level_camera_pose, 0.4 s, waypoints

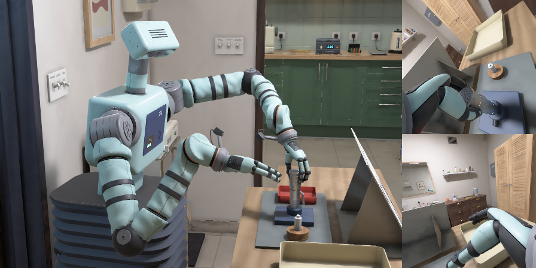R 168 493 1508, 72 54 45, 59 -14 -79, 81, tips 13 -10 103, 18 89 104, 3 90 105. L 291 583 1745, 0 100 1, -61 -1 79, 29, tips 13 -19 105, 18 -61 106, 4 -60 105. Camera 729, 0 24 97, 100 1 0
R542623627572554545559486421081t500500500i500500500m500500500 L573646686500600501439499579029t500500500i500500500m500500500

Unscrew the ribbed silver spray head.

L573646686500600500400500504014t502482496i498512497m500505499
